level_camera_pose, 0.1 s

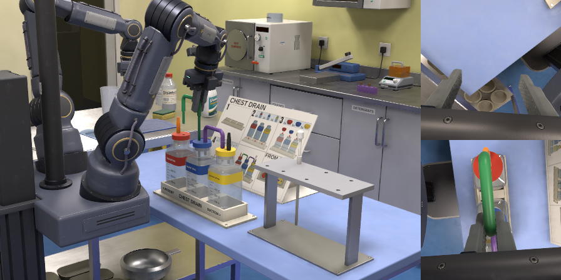R -35 376 1764, -17 96 23, 79 -1 61, 11. L -267 392 2038, 0 100 -1, -12 -1 -99, 74. Base. Camera 1534, 0 26 97, 100 -1 0
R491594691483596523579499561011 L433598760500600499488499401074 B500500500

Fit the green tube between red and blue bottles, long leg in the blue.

R491601691482596523579500561007
